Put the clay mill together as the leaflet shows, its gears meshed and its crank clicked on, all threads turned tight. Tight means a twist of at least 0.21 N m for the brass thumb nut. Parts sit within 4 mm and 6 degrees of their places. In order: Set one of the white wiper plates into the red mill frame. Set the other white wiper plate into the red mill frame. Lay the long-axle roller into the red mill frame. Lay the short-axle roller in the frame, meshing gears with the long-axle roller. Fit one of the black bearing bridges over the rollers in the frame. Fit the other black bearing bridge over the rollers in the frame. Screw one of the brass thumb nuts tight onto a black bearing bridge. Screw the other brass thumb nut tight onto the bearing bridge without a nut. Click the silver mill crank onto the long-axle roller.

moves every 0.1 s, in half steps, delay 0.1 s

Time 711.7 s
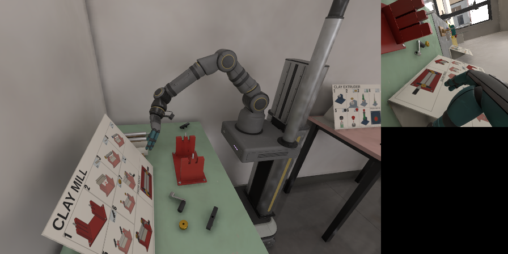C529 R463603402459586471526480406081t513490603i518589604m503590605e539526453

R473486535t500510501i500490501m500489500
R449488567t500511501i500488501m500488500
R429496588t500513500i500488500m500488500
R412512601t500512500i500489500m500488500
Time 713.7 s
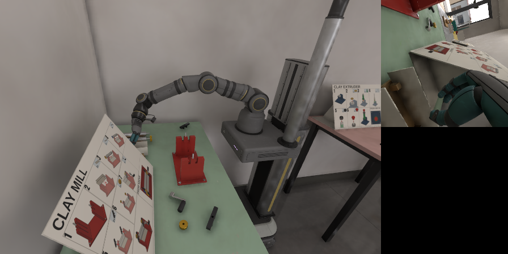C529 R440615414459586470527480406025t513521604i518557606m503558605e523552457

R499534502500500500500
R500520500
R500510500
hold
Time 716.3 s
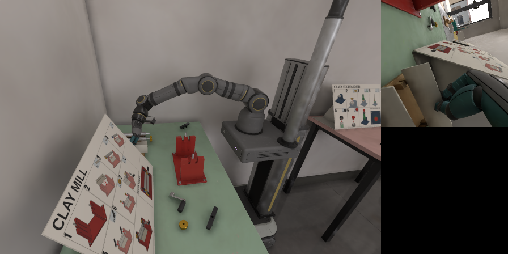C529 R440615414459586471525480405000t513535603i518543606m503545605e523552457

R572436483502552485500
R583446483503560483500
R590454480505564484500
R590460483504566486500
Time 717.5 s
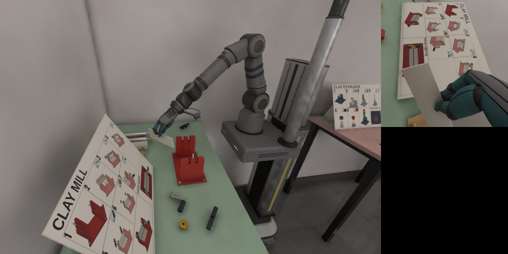C529 R475595408463592511438485423000t513535603i518543606m503545605e565511452

R522494495502518501500e542498458
R522490495503518502500e542500462
R525490494503520502500
R530488493502524504500
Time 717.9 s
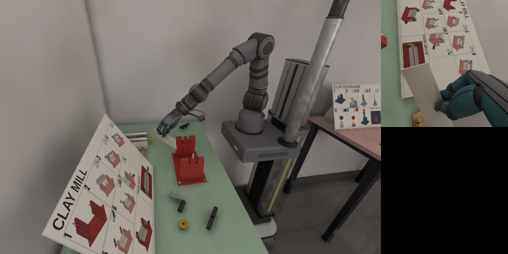C529 R479595407464592516430485430000t513535603i518543606m503545605e572510445

R537486490501528506500
R541484490503532507500
R547484489505536508500
R561484486507548511500
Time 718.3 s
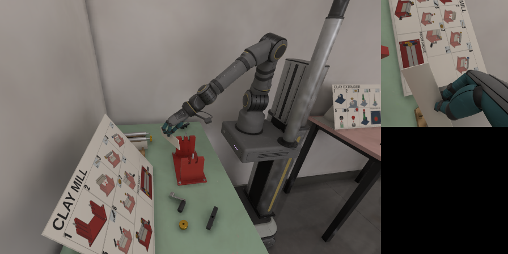C529 R484593406465591521422484439000t513535603i518543606m503545605e581511438

R572486483507554516500t508540470i496466476m502484490
R574488482507556519500
R565498486507548516500
R545516492505534510500
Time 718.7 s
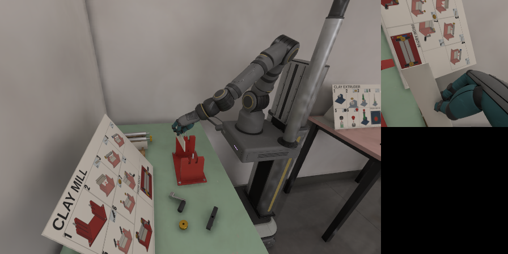C529 R494590404466588534410480462000t513535604i518543606m503545605e591512434

R526526495503520507500
R510522499
hold
hold
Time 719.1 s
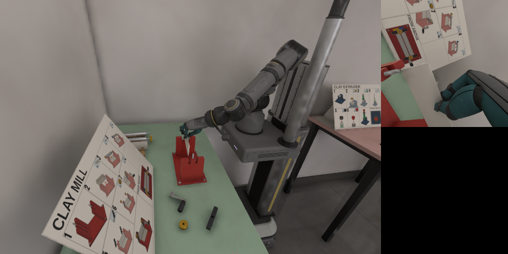C529 R502593402468585542406474480000t513535604i518543606m503544604e596516428

R499500502501500498500
hold
hold
hold
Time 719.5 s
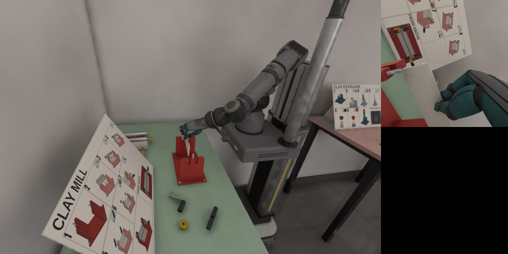C529 R502593402468585543405475480000t513535604i518543606m503544604e596516428

R498498503496498500500
R498500503492496498500
R497500505489492495500
R496502507484492495500
R496502507486492496500
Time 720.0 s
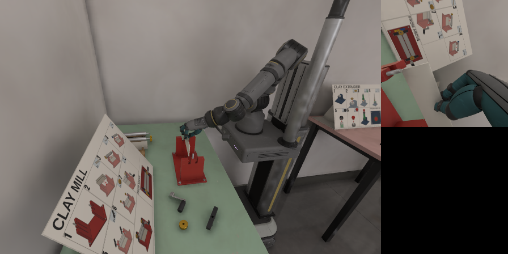C529 R502593402468586539406475479000t513535604i518543606m503544604e596515429

R497504505
R496504502
R497506501
R497506501
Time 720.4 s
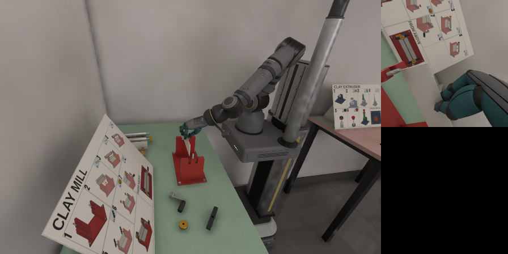C529 R502594403469589533406475477000t513535604i518543606m503544604e595514432

R499508502
R499508502
R499510502
R499518502
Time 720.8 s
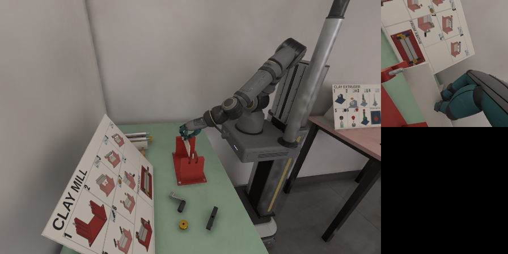C529 R502595403468589533406475477000t513535604i518543606m503544604e595514431

R499528502
R499528502
R498522503
R499512502
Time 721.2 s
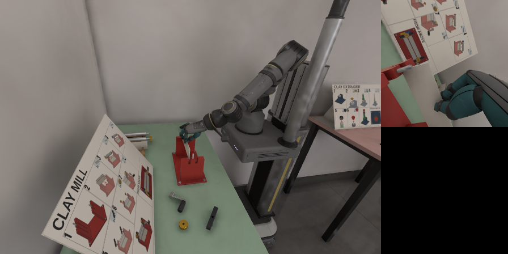C529 R502599403468589533406475477000t513535604i518543606m503544604e596517427

R499508502
R499504502t507540470i496466475
R498502503
R497502505
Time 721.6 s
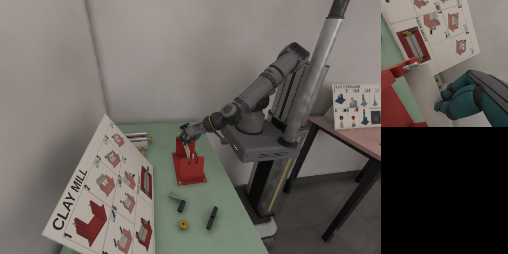C529 R502601403468589533406475477000t513535604i518543606m503544604e596518425

R497502505
R498506503504500500500
R500512500509500501500
R499518497511500502500
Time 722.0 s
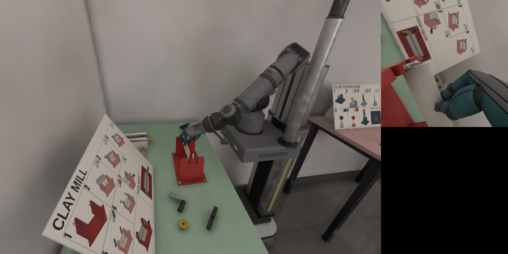C529 R502602403468589533406475477000t513535604i518543606m503544604e596518425

R500520496509500501500e506522471
R499520497e507522474
R499520497e506518478
Re503512488
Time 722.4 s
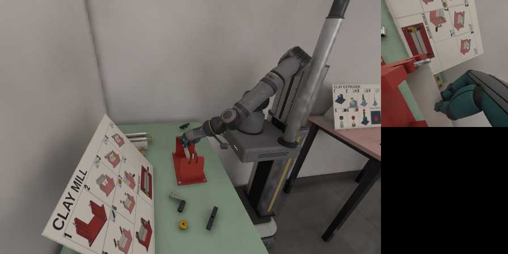C529 R502605403468587538406476476000t513535604i518543606m503544605e597521420

hold
hold
R498500503
hold
R498502503
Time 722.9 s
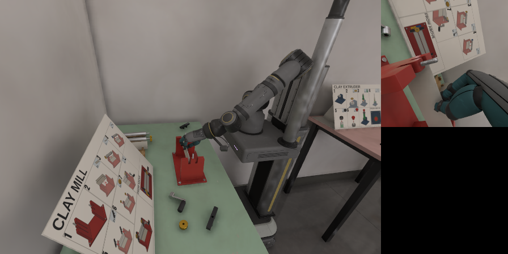C529 R502607402468587538406476475000t513535604i518543606m503544604e597523419

R499514502
R499526502
R500540500
R499542502
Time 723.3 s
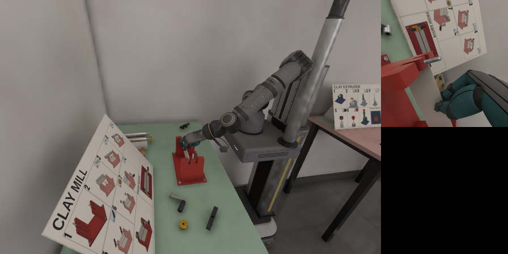C529 R502609402468587538406476475000t513535604i518543606m503544605e598524417

R499538502
R498528503t505532481i497472483m501488493
R499516502t501512496i499490496m501496498
Rt500499500i500501500m499500500
